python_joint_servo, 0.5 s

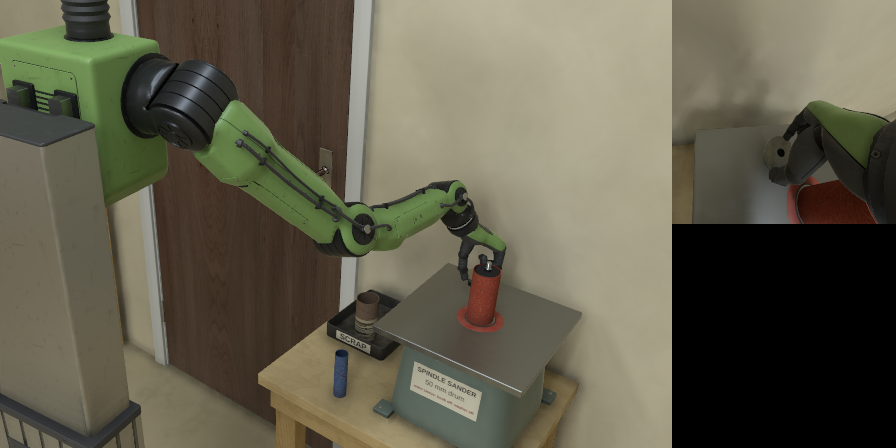R joints 32 27 55 -60 40, 607 -481 276, 0 0 -100, 65 -76 0, 31, tips 15 15 124, 15 78 126, 7 44 73, -10 40 65. Torso joints 893. Base. Camera -687 -791 1057, 79 40 -46, 47 -88 4
arm.servo_j([0.562, 0.477, 0.959, -1.050, 0.701])
arm.gripper.move(0.031)
arm.move_thumb(0.015, 0.015, 0.124)
arm.move_index(0.015, 0.078, 0.126)
arm.move_middle(0.007, 0.044, 0.073)
arm.move_ring(-0.010, 0.040, 0.065)
torso.move(0.893)
base.move(0.000, 0.000, 0.000)

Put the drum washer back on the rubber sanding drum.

arm.servo_j([0.572, 0.504, 1.112, -1.235, 0.737])
arm.gripper.move(0.015)
arm.move_thumb(0.016, 0.029, 0.122)
arm.move_index(0.016, 0.064, 0.123)
arm.move_middle(0.007, 0.044, 0.067)
arm.move_ring(-0.010, 0.040, 0.060)
